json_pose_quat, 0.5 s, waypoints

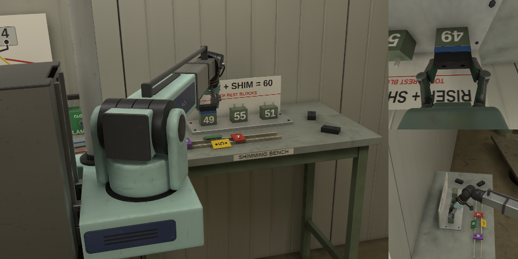R 378 787 92, 1 50 -86, -100 1 0, 66. Base. Camera -3 -839 578, 18 93 -33, 98 -21 -4
{"arm": {"position": [0.378, 0.787, 0.092], "rotation": [0.186, -0.679, 0.686, 0.182], "gripper": 0.066}, "base": [0.000, 0.000, 0.000]}

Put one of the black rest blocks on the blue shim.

{"arm": {"position": [0.378, 0.786, 0.090], "gripper": 0.081}}
